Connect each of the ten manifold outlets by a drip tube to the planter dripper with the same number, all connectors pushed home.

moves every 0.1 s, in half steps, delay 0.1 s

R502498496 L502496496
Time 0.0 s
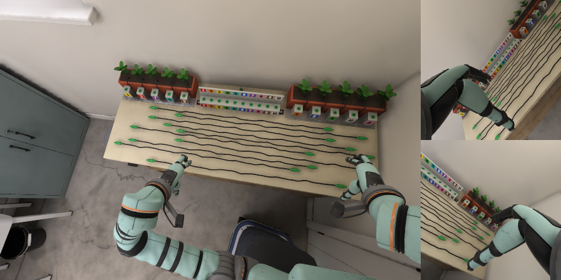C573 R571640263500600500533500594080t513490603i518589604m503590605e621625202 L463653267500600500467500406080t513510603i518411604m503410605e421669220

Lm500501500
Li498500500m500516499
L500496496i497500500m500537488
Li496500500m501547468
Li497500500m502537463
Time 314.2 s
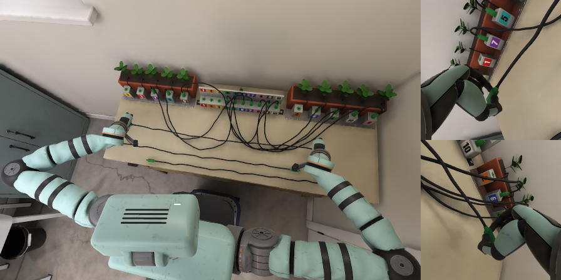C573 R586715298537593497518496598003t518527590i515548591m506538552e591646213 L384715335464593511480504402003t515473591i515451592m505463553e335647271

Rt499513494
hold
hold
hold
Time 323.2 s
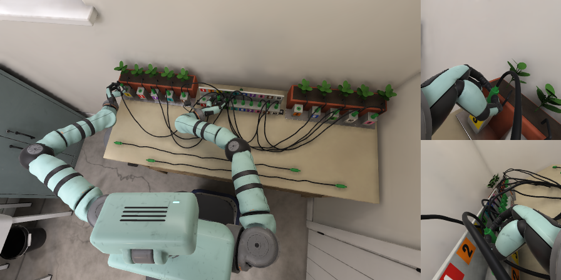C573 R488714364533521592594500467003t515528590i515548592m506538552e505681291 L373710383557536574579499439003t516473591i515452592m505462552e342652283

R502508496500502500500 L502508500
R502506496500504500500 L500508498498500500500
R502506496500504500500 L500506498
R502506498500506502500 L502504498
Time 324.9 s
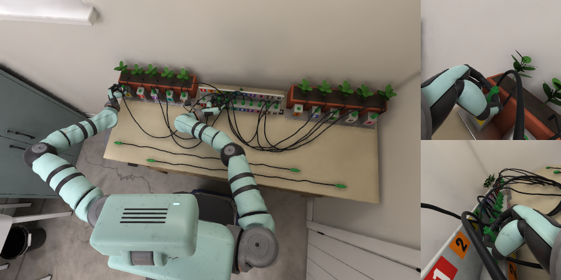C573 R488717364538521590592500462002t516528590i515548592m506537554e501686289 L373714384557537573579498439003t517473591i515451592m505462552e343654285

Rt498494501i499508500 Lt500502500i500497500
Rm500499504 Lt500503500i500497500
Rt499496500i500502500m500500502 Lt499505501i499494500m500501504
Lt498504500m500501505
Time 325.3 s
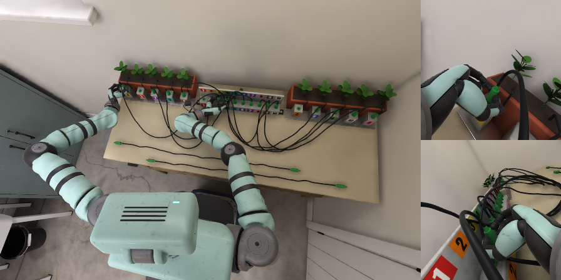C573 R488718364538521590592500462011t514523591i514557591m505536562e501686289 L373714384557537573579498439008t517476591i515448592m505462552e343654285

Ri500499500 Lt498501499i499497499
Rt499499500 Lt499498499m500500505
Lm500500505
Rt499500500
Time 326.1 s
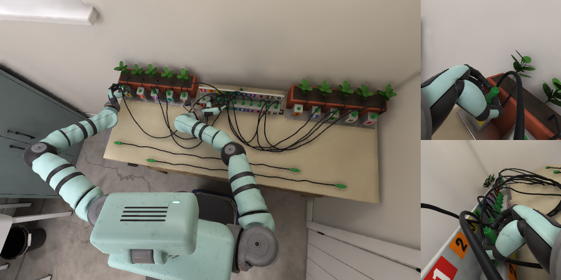C573 R488717364538521590592500462011t514523590i514556592m505536562e502686289 L373714384557537573579498439010t515477590i514444591m505463562e343654285

Lt499500500
hold
R502492496 L502490498
R500484496 L502480496
R500480496 L504476496
R502482496 L502480496
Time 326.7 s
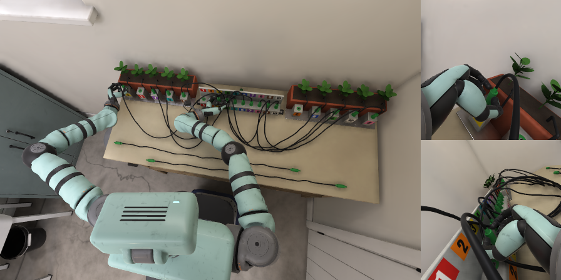C573 R488716364538521590592500462011t514523591i514556592m505536562e502685290 L373713384557537573579498439010t514477590i514444591m505463562e342653284

R502488496 L502486498
hold
L502494498
Rt500503499i500497500 Lt500498500i500503500
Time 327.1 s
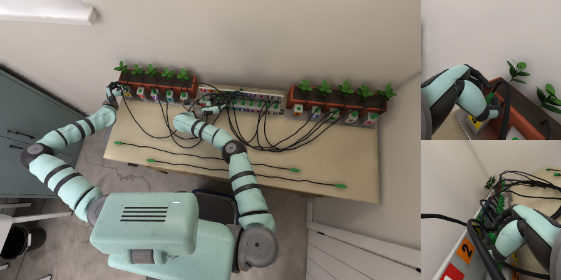C573 R488714364538521590592500462011t514523591i514556592m505536562e502683290 L373710384557537573579498439010t514477590i514444591m505463562e342652284

Rt501505499i501495500 Lt500498499i500502499
Lt501493497i501507497m500500498
R502494496t500503500i500495500 Lt501500500i500501500m500501500
Ri500495500 Lt501496499i501505499m500500499
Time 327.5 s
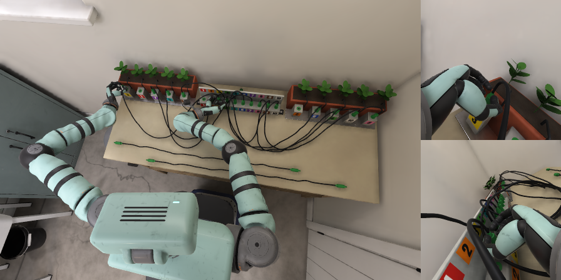C573 R488714364538521590592500462004t515527590i515551592m505536562e502683290 L373710384557537573579498439004t515472589i515448590m505463561e342652284

R502496496i500495500 Lt500502502i500499502m500500501
Rt500501500i501495500 Lt500498499i501503499
Rt500503500i501495500 Lt499502501i499498501
Rt500504500i501495499
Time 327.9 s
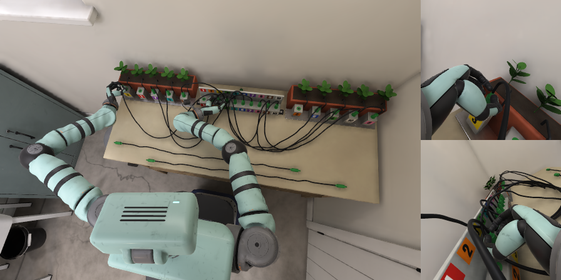C573 R488714364538521590592500462000t515528590i516546592m505536562e502683290 L373710384557537573579498439003t515472589i516449591m505463562e342652284

Rt500502499i500497498 Lt500502501
Rt501509496i501491495m500500498
Rt502514492i503486491m500500497
Rt502516491i503485489
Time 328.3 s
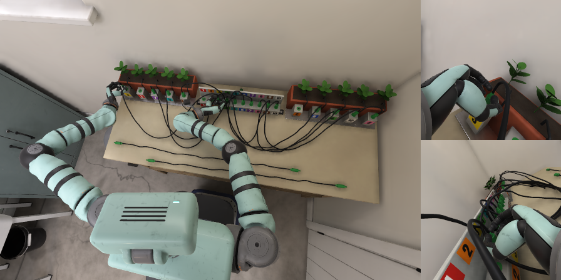C573 R488714364538521590592500462000t515530590i517544592m505536561e502683290 L373710384557537573579498439006t515474590i515447592m505463562e342652284

Ri502486490m500500497
Rm500500497
hold
Rm500500497
hold
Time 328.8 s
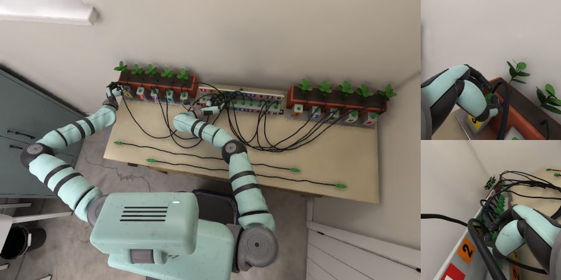C573 R488714364538521590592500462000t515530590i516544591m505537555e502683290 L373710384557537573579498439006t515474590i515447592m505463562e342652284

hold
Rm500500498
R502498496
R504500498
R506504501m500501499
R506510501 L502496500
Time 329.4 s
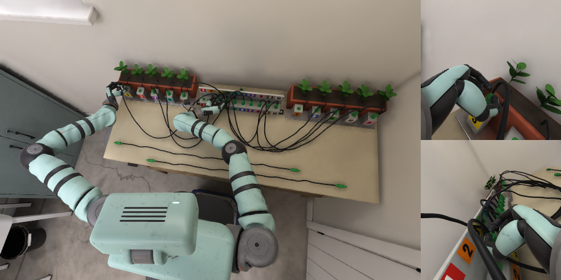C573 R488714364538521590592500462000t515530590i516544591m505537554e502683290 L373710384557537573579498439006t515474590i515447592m505463562e342652284

R506516499
R506522499 L504498502
R506526501 L504498504
R508522501 L504498504
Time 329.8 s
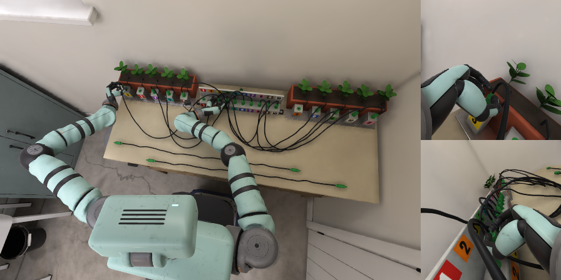C573 R489716365538520591592500462000t516531589i516543590m505538553e501686289 L373710384557537573579498439006t515474590i515447592m505463562e342652284

R508520499
R506522497
R503520494t501515493i503487492 L502498504500500500500t500497500i500503500
R503510494t500510496i502493495m500500502 L504498502t500494500i501505500
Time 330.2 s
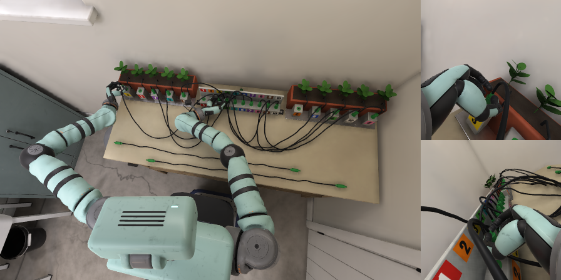C573 R489716365537520591592500462000t516530589i516543590m505538553e501687289 L373710384557537573579498439005t515474590i515448592m505463562e343652285

R501500494t499501500i500503500m500498504 L502498498
R500496496t498494501i498511501m500499508 L500496496i501505500
R500494496t498493502i498512501 L501494494t499503500i500505500
R501492492t498492502i499511501 Lt500500499i500502499
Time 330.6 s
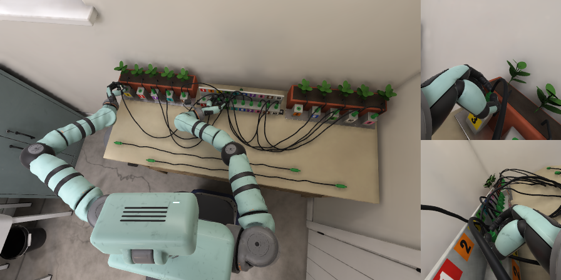C573 R488716365538521590592500462005t515526590i515552591m505536560e502686289 L374710384557537573579498439000t515470591i516453592m505463562e342652284

R501490492i499505500m500500502 Lt500493496i501508495m500500498
Rt499496500i500501500 Lt502485493i503512492m500500497
Ri500498500m500500501 Lt502485492i503513491
L504498498t502486492m500500497
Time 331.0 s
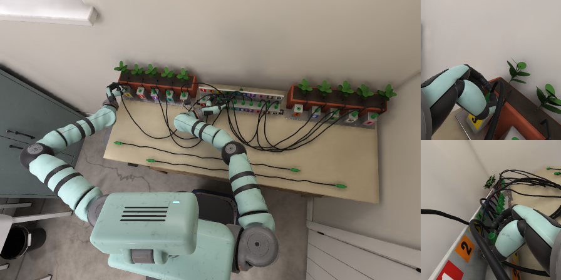C573 R488715364538521590592500462012t514521591i514556592m505536562e502685290 L374710384557537573579498439000t515468590i516455591m505463559e342652284

Rt499500500i500499500 L504502500t502486492i503513492
L504510500m500500497
R502496498t500501500 L502518498
R502498502t501501500 L502524500m500500497
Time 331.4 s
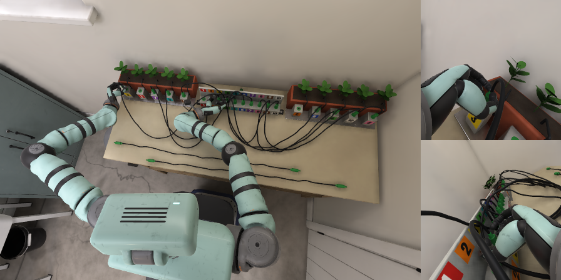C573 R488715364538521590592500462011t513522590i514555592m505536562e502685289 L374711384557536574579498439000t515468589i516455590m505463556e343653285

R502500504t501502500 L500528502
L500528504
L500524504m500499498
L498524500
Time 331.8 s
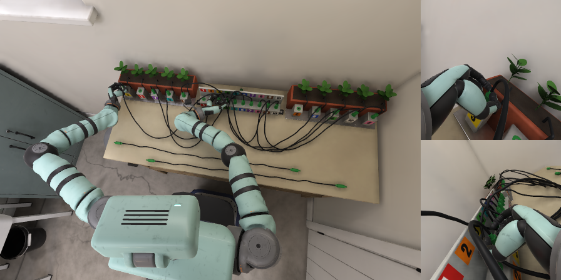C573 R489715364538521590592500462010t514523590i514555592m505536562e501686289 L374712385557536574579499439000t516469588i516456589m505463554e343654286

L496520496t501486494i502511494
R498500502 L497510494t500491497i501506497m500500502
R496498498 L499500494t499500500i499497500m500500505
L498496496t499507502i498490502m500501508
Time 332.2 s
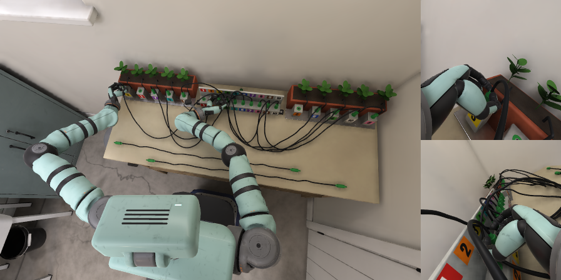C573 R489716364538521590592500462009t514524590i514555592m505536562e501686289 L374712384557537573579498439000t515469589i516454590m505463555e343654285

R499494494 L500492496t499508502i499489502
L501490494t499508502i499491502
R505496494 L503490492i499497500m500500502
L503492494t500501500
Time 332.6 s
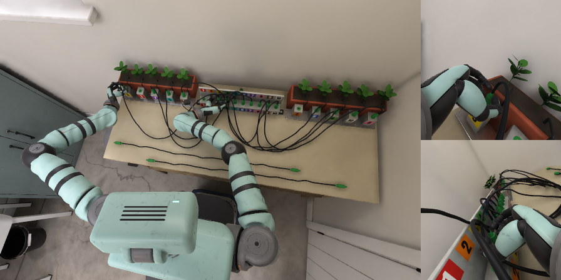C573 R488715364538521590592500462009t514524590i514555592m505536562e502685290 L374712384557537573579498439011t515478591i515444592m505463561e342653284

Li500501500
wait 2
Lt500499500
hold
R501496490t500499500 L499496492t500500499i500499500
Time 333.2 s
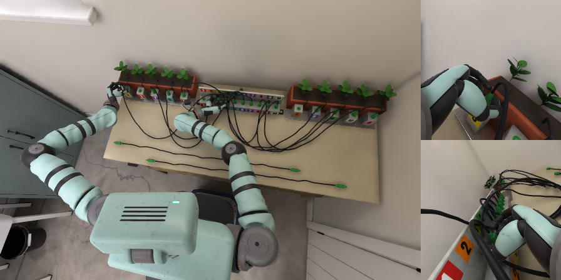C573 R488715364538521590592500462009t514524590i514555592m505536562e502685290 L374711384557537573579498439010t515477591i514445592m505463562e342653284

R496494481 L493496485
R491494471 L486494477
R488494463 L477494468
R489494467 L481494472t500500501
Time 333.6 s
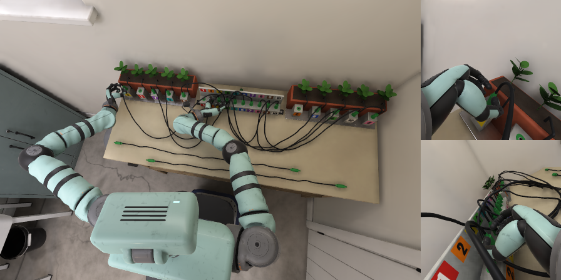C573 R487715360537521590592500462010t514523590i514555592m505536562e503681291 L371711380557537573579498439010t515477590i514444592m505463562e339652280

R496494481
L500496496
hold
hold
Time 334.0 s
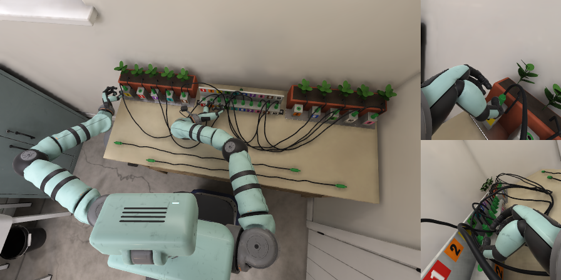C573 R485715357538521590592500462010t514523590i514555592m505536562e503680291 L369711378557537573579498439010t515477591i514444592m505463562e339651278

hold
B496500500
B484500500
B469500500
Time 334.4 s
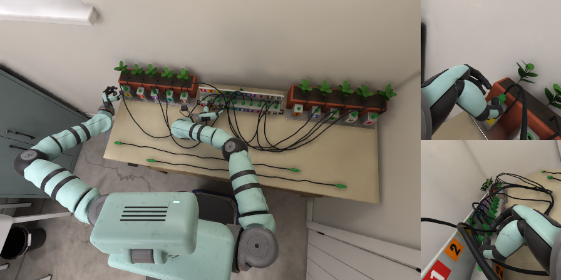C573 R485715357538521590592500462010t514523590i514555592m505536562e503680291 L369711378557537573579498439010t515477591i514444592m505463562e338651278

B456500500
B450500500
B451500500
B460500500
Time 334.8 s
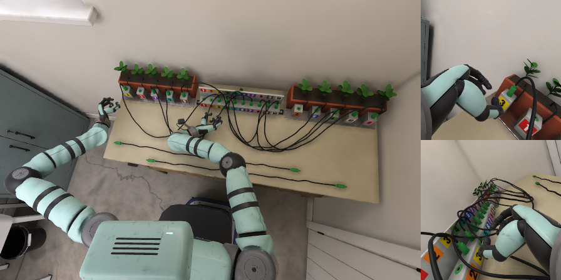C573 R481714336538520590592500462010t514523590i514555592m505536562e499679268 L365710356557536574579498439010t515477591i514444592m505463562e334651255

B474500500
B489500500
hold
hold
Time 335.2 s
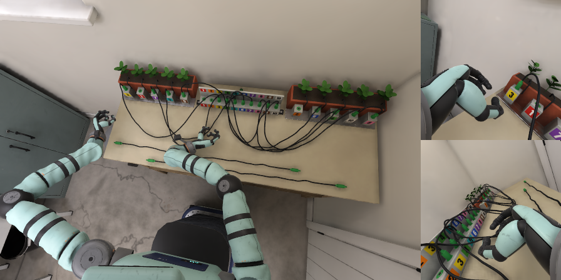C573 R480714326538520590592500462010t514523590i514555592m505536562e498680261 L364710347557536573579498439010t515477591i514444592m505463562e334652249

hold
hold
hold
hold
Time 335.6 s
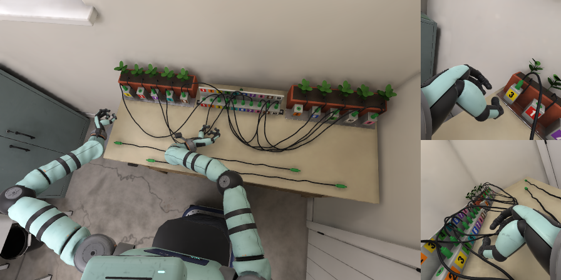C573 R480715327538521590592500462010t514523590i514555592m505536562e498679262 L364711348557537573579498439010t515477591i514444592m505463562e333651249

hold
hold
hold
R505494494500490500500 L500494496500504502500
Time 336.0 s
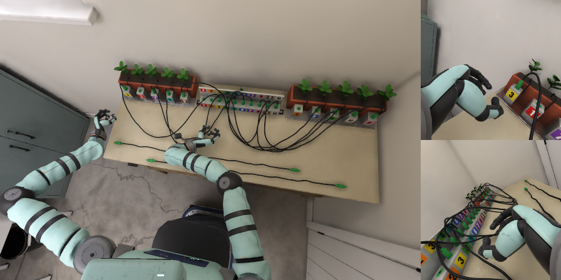C573 R480715328538521590592500462010t514523590i514555592m505536562e498680262 L364711349557537573579498439010t515477591i514444592m505463562e333651249

R507492493502478498500 L500492496498510504500
R511494493502466498500 L500492496495514508500
R515494493500458498500 L500492498493518509500
R519492492500452496500 L500490500493522511500
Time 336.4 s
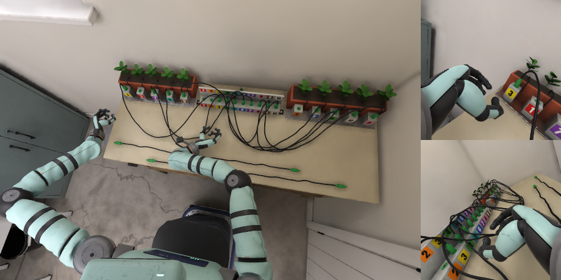C573 R481714327523520595597499476010t514523590i514555592m505536562e507679263 L364711348561540569575499434010t515477591i514444592m505463562e333651248

R523490490503450494500e606514486 L498490498493522511500
R529488487501448490500e611510479 L499490494493522513500
R534486485501448488500e616508467 L497490494492524515500
R540486482501448486500e617498459 L497490492494524518500
